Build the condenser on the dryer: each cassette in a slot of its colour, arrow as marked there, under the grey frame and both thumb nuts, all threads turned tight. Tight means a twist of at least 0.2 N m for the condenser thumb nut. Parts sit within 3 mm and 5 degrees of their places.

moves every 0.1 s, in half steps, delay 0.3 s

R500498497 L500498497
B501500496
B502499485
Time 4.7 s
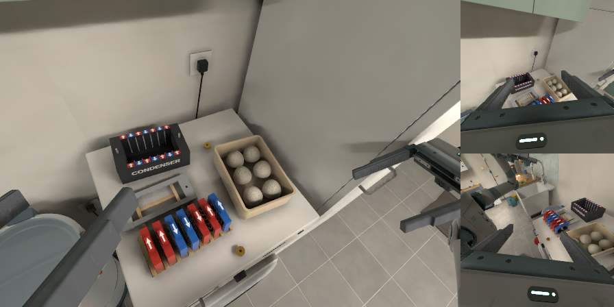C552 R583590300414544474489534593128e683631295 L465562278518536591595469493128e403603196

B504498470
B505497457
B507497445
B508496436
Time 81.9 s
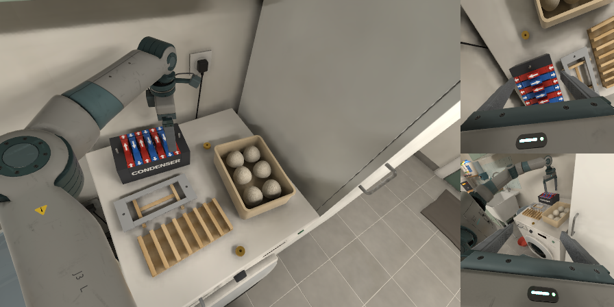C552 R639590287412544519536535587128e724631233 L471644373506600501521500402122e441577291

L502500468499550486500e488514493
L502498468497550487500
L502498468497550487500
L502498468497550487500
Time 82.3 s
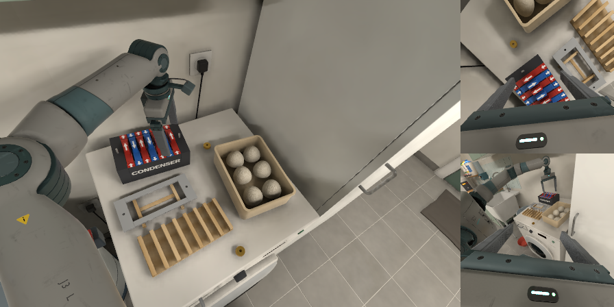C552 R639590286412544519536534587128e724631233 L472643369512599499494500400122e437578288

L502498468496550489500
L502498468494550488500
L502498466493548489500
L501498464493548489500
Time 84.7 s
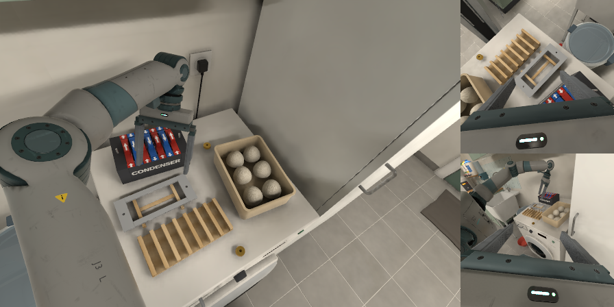C552 R639590286412544519536534587128e724631233 L471642339492586450401500516122e446572294

L491530472489550507500
L490532474489548507500
L490534474489548507500
L490534474489548507500
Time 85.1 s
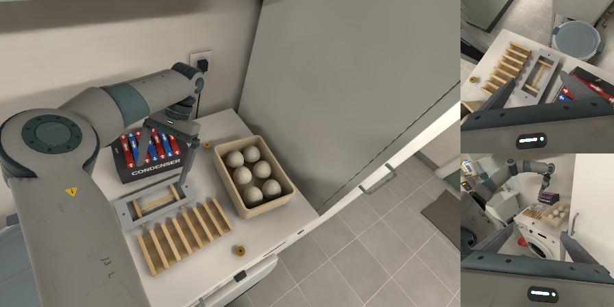C552 R639590286412544519536534587128e724631233 L469645335474582449411500545122e449569295

L492536475491550508500
L492536478494548508500
L492536481494544508500e509506508
L493534484495536506500
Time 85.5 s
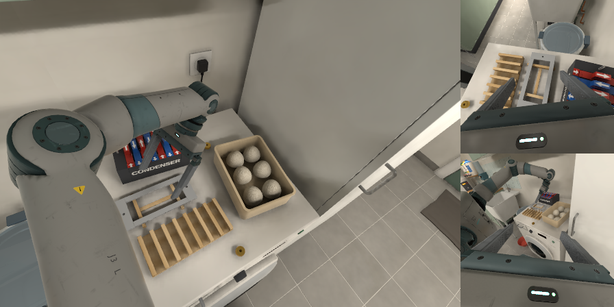C552 R639590286412544519536535587128e724631233 L468650331460578453424500565122e450570296

L496534489
L498532493499512502500
L498526496
L497518497
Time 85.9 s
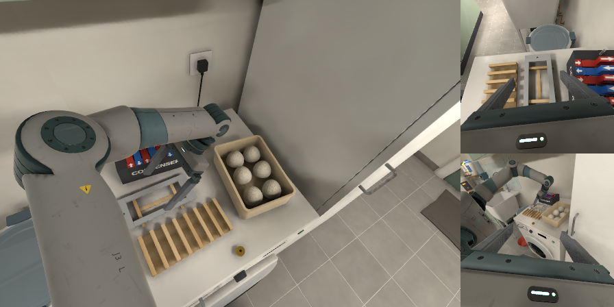C552 R639590286412544519536534587128e724631233 L467656328444574463444500583122e451572297

hold
hold
hold
hold
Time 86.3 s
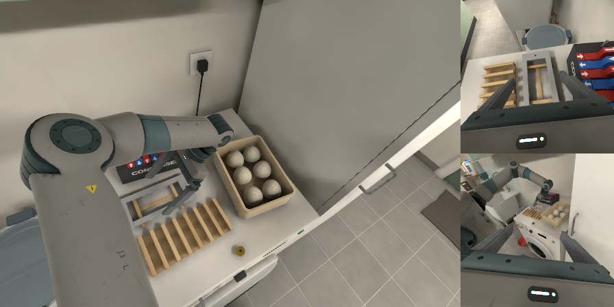C552 R639590287412544519536534587128e724631233 L467661328443574464447500585122e451574298

L498502499
L496506499
L493514497500502500500
L489524494
L488530493
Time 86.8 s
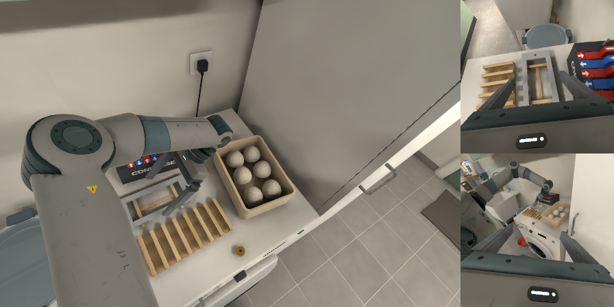C552 R639590286412544519536534587128e724631233 L467661328443574464447500585122e451574298

L488532493500500500500
L492526494
L494518495
hold
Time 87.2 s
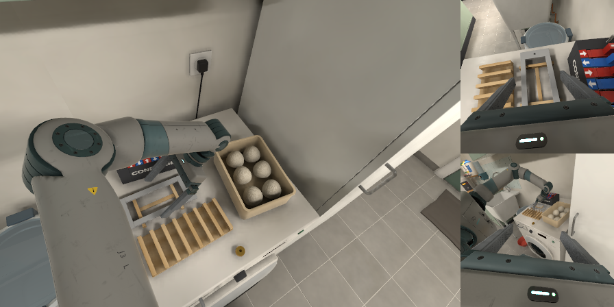C552 R639590286412544519536535587128e724631233 L465665327442574465448500585122e450576298

hold
hold
L498500499500500500463
hold
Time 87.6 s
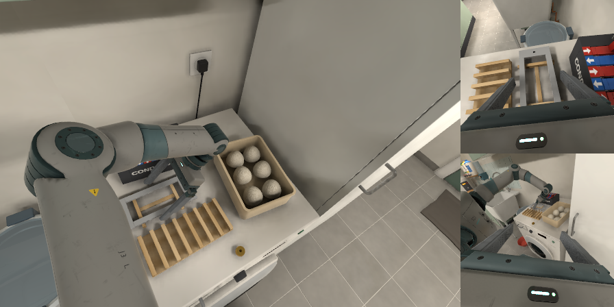C552 R639590286412544519536534587128e724631233 L465668327442573464447500585122e450578298

hold
hold
hold
hold
